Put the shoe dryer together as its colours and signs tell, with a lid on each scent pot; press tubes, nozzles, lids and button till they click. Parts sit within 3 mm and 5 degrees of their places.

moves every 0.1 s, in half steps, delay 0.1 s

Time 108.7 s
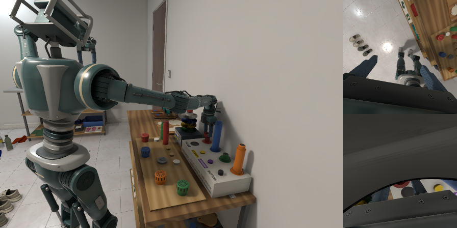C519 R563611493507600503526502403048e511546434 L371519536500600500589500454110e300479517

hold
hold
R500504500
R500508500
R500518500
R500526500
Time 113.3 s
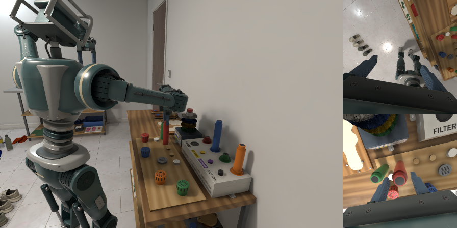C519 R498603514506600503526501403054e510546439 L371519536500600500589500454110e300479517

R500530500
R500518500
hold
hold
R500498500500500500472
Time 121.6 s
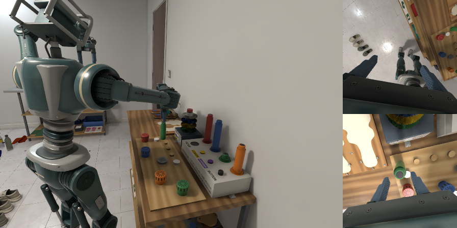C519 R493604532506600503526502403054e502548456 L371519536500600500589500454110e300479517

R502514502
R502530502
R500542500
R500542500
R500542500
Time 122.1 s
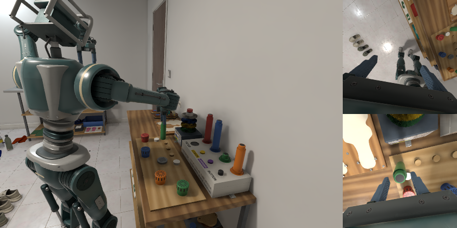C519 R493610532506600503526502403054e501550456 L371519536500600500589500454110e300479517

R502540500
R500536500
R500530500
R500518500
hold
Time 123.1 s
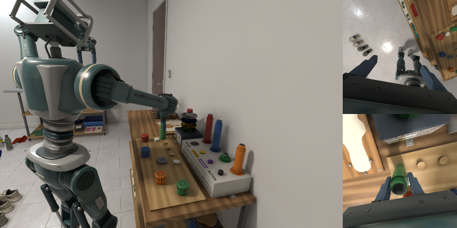C519 R493620532506600503526502403039e500555456 L371519536500600500589500454110e300479517

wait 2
R500496500
R500472500
R501444496
R508416485e522460485
R518406469
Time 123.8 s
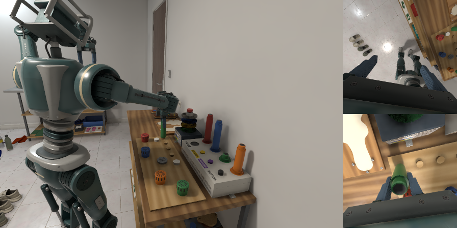C519 R493614532506600504526502403038e501553456 L371519536500600500589500454110e300479517

R532412447
R542434427
R550458414
R555476407
R558488402
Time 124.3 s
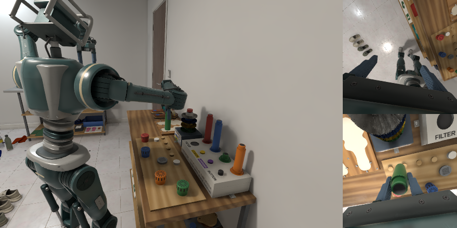C519 R502595517506600504526502404038e510544440 L371519536500600500589500454110e300479517

R556494403
R558496402
R558496402
R558494402
R558496402
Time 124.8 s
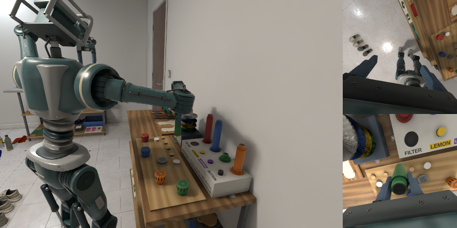C519 R517592491506600504526502404038e513540414 L371519536500600500589500454110e300479517

R556496403
R558494402
R563494410
R574494414
R584494429
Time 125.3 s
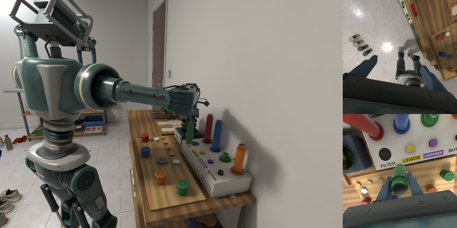C519 R533591465507600504526502404038e509532391 L371519536500600500589500454110e300479517

R594496441
R600496455
R607496462
R608496467
R601498471
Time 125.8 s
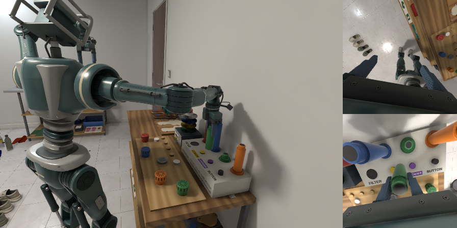C519 R558590450506600504526502404038e508531389 L371519536500600500589500454110e300479517

R579502476
R554506486e511506535
R527510494498500498500
R510510500
R500510502
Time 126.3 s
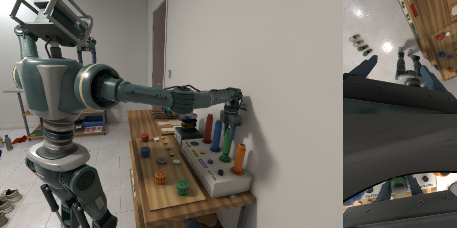C519 R576591444507600504526502403038e512534399 L371519536500600500589500454110e300479517

R500504500
hold
hold
R500500500
R500504500
R500516500
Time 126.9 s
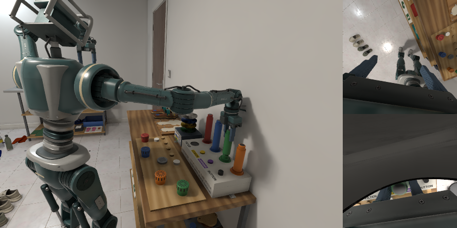C519 R577592445507600503526501403038e512535399 L371519536500600500589500454110e300479517

R498526500
R498530500
R500530500
R500530500
R500530500
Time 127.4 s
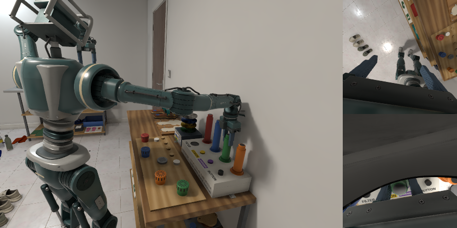C519 R577599445507600503526501403038e512536400 L371519536500600500589500454110e300479517

R500538500
R502544500
R502534500
R502520500
R500508500
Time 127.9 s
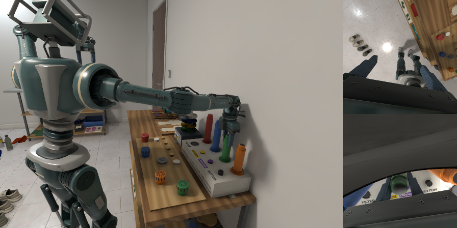C519 R576599445508600504526502403038e512536400 L370520536501600500589499454110e300479517

R500500498
R500496498
hold
hold
R500496498500500500523
hold
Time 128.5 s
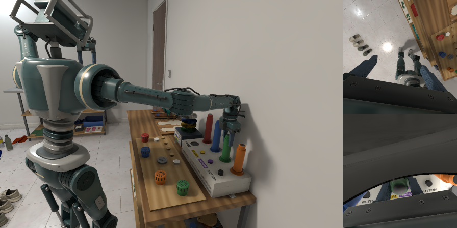C519 R577599445508600504526501403038e512536399 L371519536500600500589500454110e300479517

hold
hold
hold
hold
R500496500500500502512
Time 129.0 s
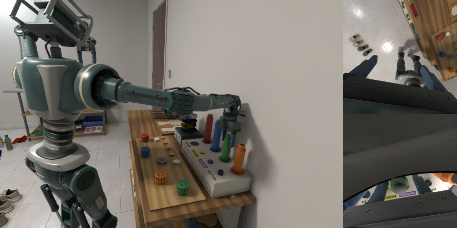C519 R577598445508600504526501403061e512536399 L371519536500600500589500454110e300479517

R498472500
R492446503
R474428504
R451432509
R427474513498500502500
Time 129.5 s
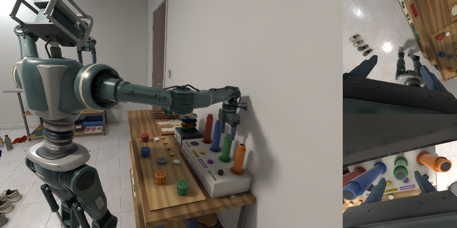C519 R573587445507600504526502403073e511534397 L371519536500600500589500454110e300479517

R408526518
R402556519499500504500
R402564519
R404566519501500504500
R404566519
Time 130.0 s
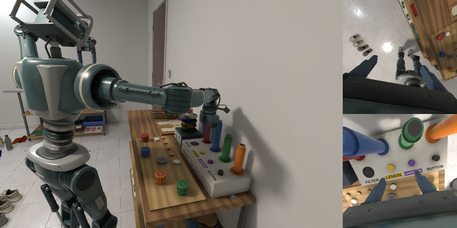C519 R549595450506600503526501403073e507530386 L371519536500600500589500454110e300479517

R406564518499500504500
R406564518
R406564518501500504500
R406564518501500504500
R408564520
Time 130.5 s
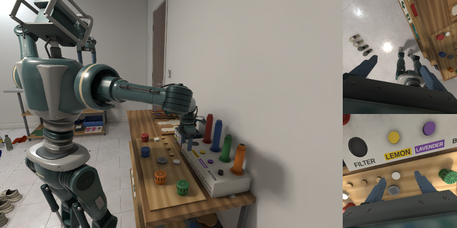C519 R524612455503600502526501403073e507530385 L371519536500600500589500454110e300479517

R406564520498500502500
R406564518
R412560517501500504500
R427548515e509526535
R447534510
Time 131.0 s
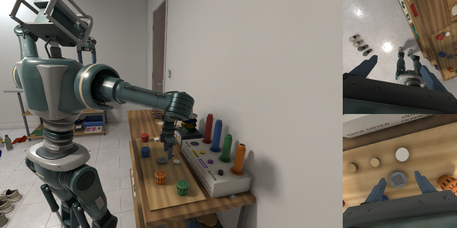C519 R500629460500600501526501403073e509538392 L371519536500600500589500454110e300479517

R475516506
hold
hold
R500500502
R500502502
R500514500
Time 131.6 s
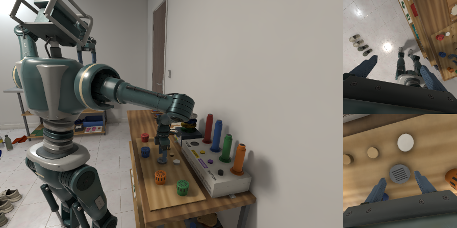C519 R495632461500600502526502403073e510540396 L371519536500600500589500454110e300479517

R500528498
R500532500
R500526500
R500514500
hold
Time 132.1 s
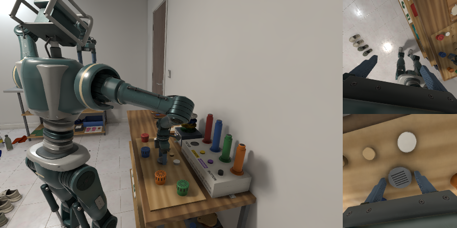C519 R495638461500600502526502403073e510543398 L371519536500600500589500454110e300479517

hold
R500500500500500500472
hold
hold
hold
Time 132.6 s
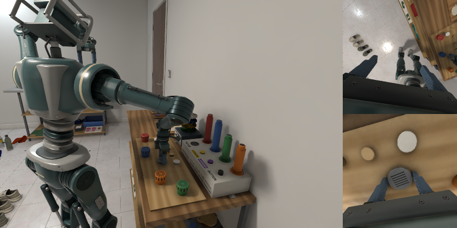C519 R495638461500600502526502403058e510543398 L371519536500600500589500454110e300479517

R500496500
R504476501
R511452504
R531436516
R551430527
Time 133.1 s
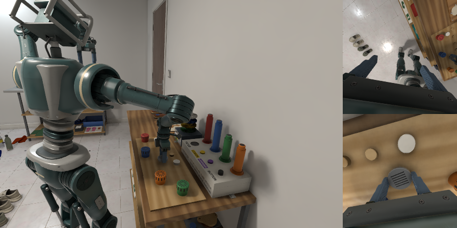C519 R496633461500600502526502403057e510541397 L371519536500600500589500454110e300479517

R570440536
R581454540
R585466544
R588472545
R592480547
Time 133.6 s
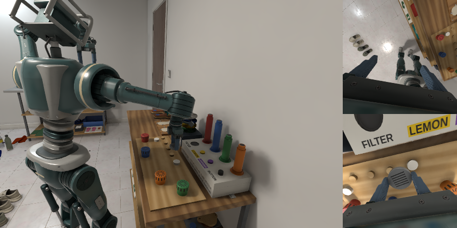C519 R514619470499600502526502403057e511539399 L371519536500600500589500454110e300479517

R592490547
R588496545e507512558
R583500542e505510562
R561504531
R539508518
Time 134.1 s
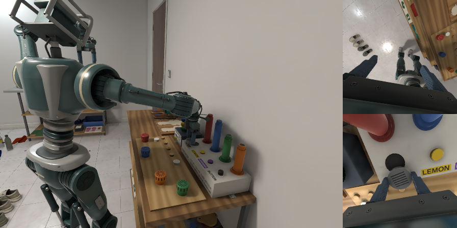C519 R537616482499600502526502403057e513543413 L371519536500600500589500454110e300479517

R520510509
R507512503
hold
hold
hold
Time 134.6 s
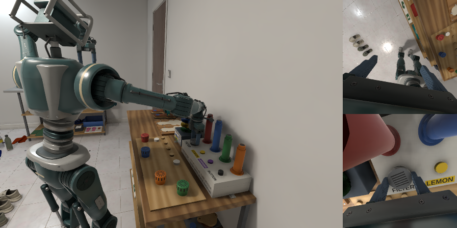C519 R543619485500600502526502403057e513544418 L371519536500600500589500454110e300479517

R500504500
R500508500
R500514500
R500520500
R500524500
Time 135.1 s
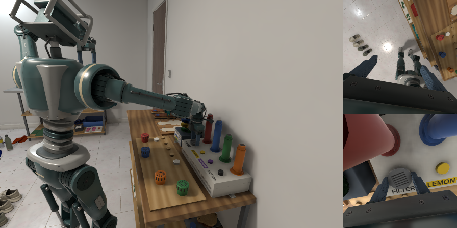C519 R543621485500600502526502403057e513545418 L371519536500600500589500454110e300479517

R500526500
R500536500
R500540500
R500530500
R500518500
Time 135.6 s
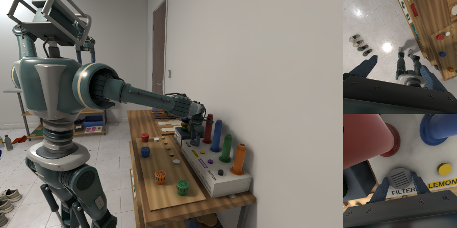C519 R543622485501600502525502403057e512546419 L370519536501600500589499454110e300479517

R500508500
R500498500
R500496500
hold
hold
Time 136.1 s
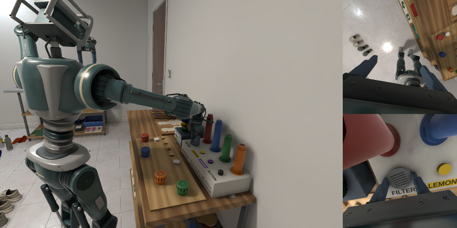C519 R543622485500600502526502403057e513546418 L371519536500600500589500454110e300479517

hold
R500500500500500500500
hold
hold
hold
R500500500500500500516
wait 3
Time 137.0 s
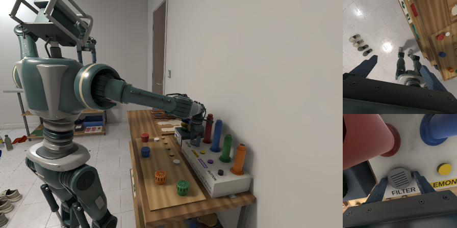C519 R543622485500600502526502403072e513546418 L371519536500600500589500454110e300479517

R500498500
R494478503
R487456508
R461458526
R430478545498500502479
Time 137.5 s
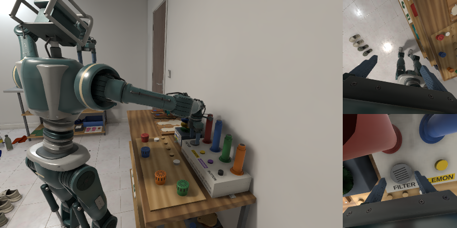C519 R541616486501600502525502403073e513544417 L371519536500600500589500454110e300479517

R412494558
R408498560
R408502558
R410506558e493510550
R410516558e490512554
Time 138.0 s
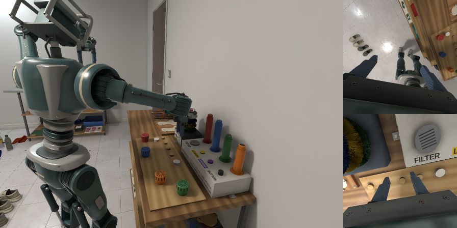C519 R518614501499600501526502403052e512546425 L371519536500600500589500454110e300479517

R410524558e485520559
R415538553e479526562
R417548553
R421552552
R425552550
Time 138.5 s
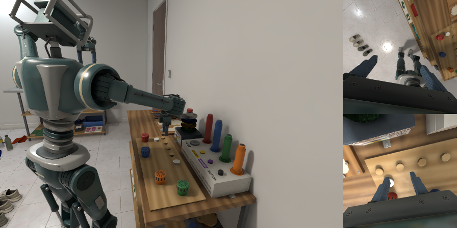C519 R495623516499600501525501403052e508552441 L371519536500600500589500454110e300479517

R437544540
R456532527
R474518516
hold
hold
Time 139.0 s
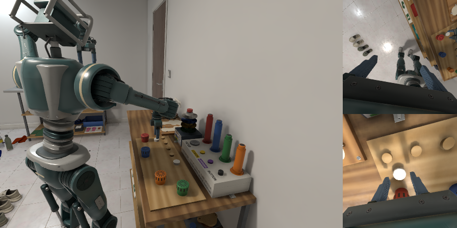C519 R482632523499600501525501403052e500559452 L371519536500600500589500454110e300479517

hold
R500516500
R500530500
R500536500
R500528500
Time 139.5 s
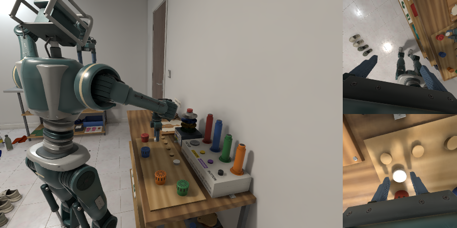C519 R482636523499600501526501403052e499560452 L371519536500600500589500454110e300479517

R500516500
hold
hold
R500500500500500500472
hold
hold
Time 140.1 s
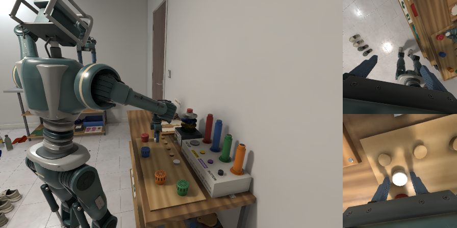C519 R482639524499600501525501403049e498562453 L371519536500600500589500454110e300479517

hold
hold
hold
R500496500
R504474497
R511452490e520472487
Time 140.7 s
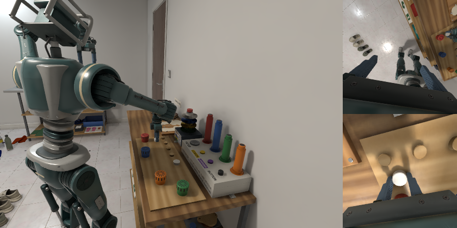C519 R482638523499600501525501403036e498562453 L371519536500600500589500454110e300479517

R530440471
R551440452500500500500
R567454437
R574468430
R576476426
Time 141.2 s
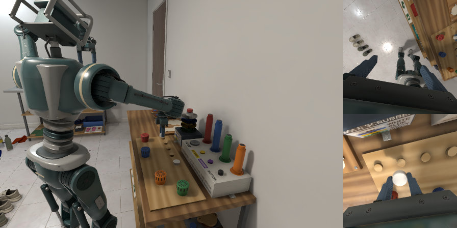C519 R494625513499600502526502403036e507554442 L371519536500600500589500454110e300479517

R576476426
R576476428
R574476428e514468433
R574478428e510466434
R576478428
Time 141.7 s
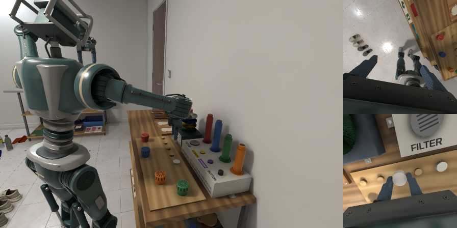C519 R514618493499600502526502403036e512547421 L371519536500600500589500454110e300479517

R578482426
R576486426
R576492426
R578498428
R576502428
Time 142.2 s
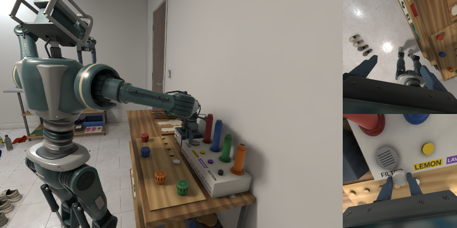C519 R534614474499600502526502403036e512541405 L371519536500600500589500454110e300479517

R572506430
R558508445500500498500
R541510462
R519512481
R507512493
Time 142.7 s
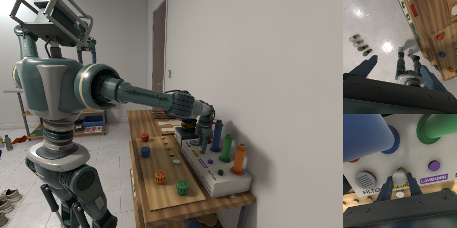C519 R549616460500600502526502403036e511538398 L371519536500600500589500454110e300479517

R500508500
hold
hold
R500504500
R500508500
R500516500
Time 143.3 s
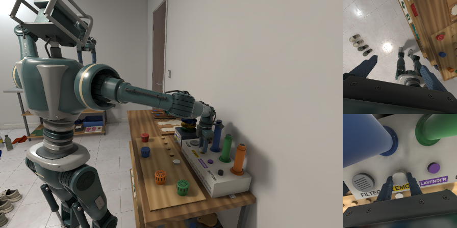C519 R550618459500600502526501403036e511539399 L371519536500600500589500454110e300479517

R500522500
R498526500
R500528500
R500534500
R500540500
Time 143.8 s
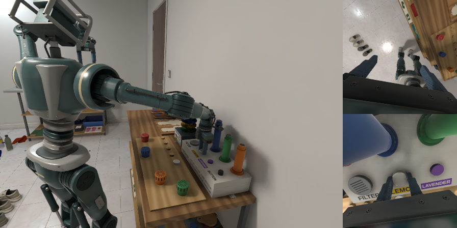C519 R550621459501600502526502403036e511540400 L370519536501600500589500454110e300479517

R500532500
R500518498
R500506500
R500498500
R500496500
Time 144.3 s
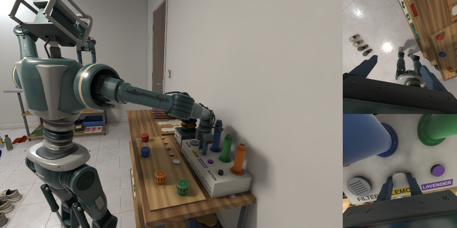C519 R550622459501600502526501403035e511540400 L370520536500600500589500454110e300479517

hold
hold
R500496500500500502515
hold
hold
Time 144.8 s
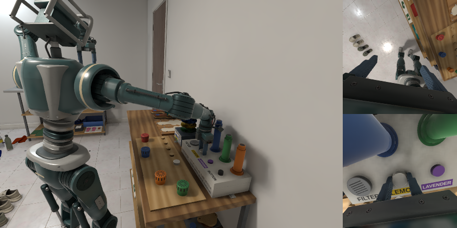C519 R550622459500600502526502403041e511540400 L371519536500600500589500454110e300479517

hold
R498498500
R492476499
R482456499
R447466498
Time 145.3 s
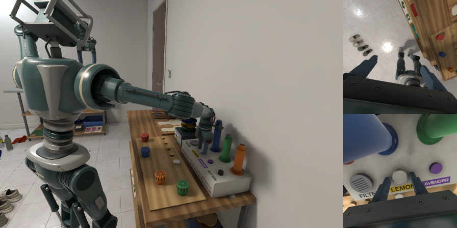C519 R549618459500600502526502403050e511539399 L371519536500600500589500454110e300479517

R415492497
R400522495
R404542496
R413560497
R421568498
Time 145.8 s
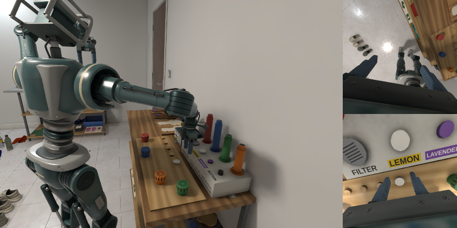C519 R527621459500600502526502403050e509536391 L371519536500600500589500454110e300479517

R439558499
R460542500
R480522499
hold
hold
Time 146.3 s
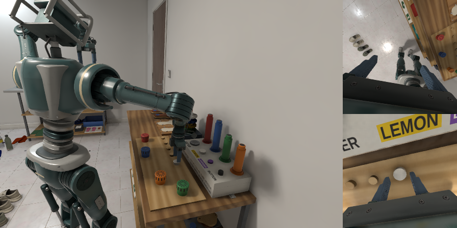C519 R515632458500600502526502403050e510539393 L371519536500600500589500454110e300479517

hold
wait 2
R500514500
R500530500
R500534500e505510518
R500526502
